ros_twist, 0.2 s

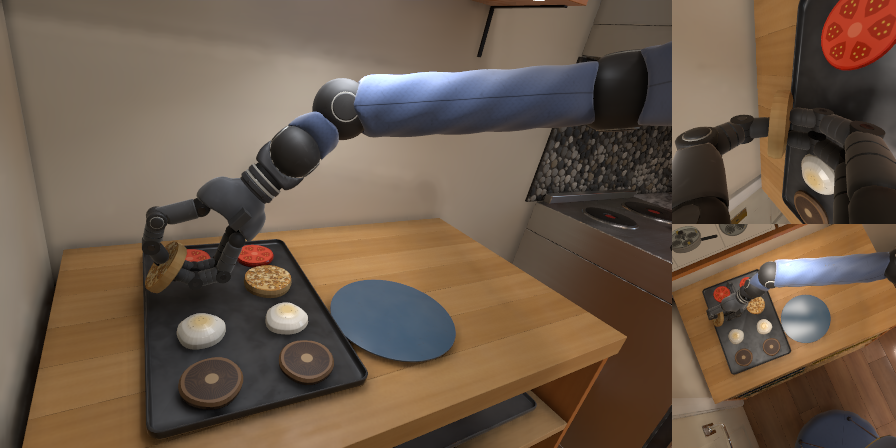R 902 -46 942, 28 64 -71, -27 -66 -70, 14, tips 0 -22 158, 15 15 160, -15 13 160. Base. Camera 403 183 1282, 58 -71 -41, -72 -67 14

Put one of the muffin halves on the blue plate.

twist: {linear: {x: -0.066, y: -0.086, z: 0.046}, angular: {x: 0.02, y: 0.00, z: -0.07}}
gripper: {position: 0.012}
thumb: {thumb_x: 0.000, thumb_y: 0.005, thumb_z: 0.001}
index: {index_x: 0.000, index_y: 0.000, index_z: 0.000}
middle: {middle_x: 0.000, middle_y: 0.000, middle_z: 0.000}
cmd_vel: {linear: {x: 0.000, y: 0.000}, angular: {z: 0.00}}
